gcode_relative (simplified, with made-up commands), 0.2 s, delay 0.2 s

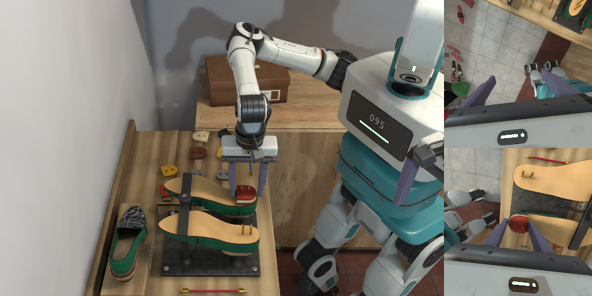R 463 -88 1021, 0 0 -100, 87 -50 0, 60. L 322 301 1219, 0 0 -100, 0 -100 0, 128. Camera 908 566 1857, -37 -65 -66, -87 49 0

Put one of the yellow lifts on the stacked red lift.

T1 G91 G1 X-5.5 Y-14.4 Z19.0 A0.1 B0.1 C1.1 S59.5
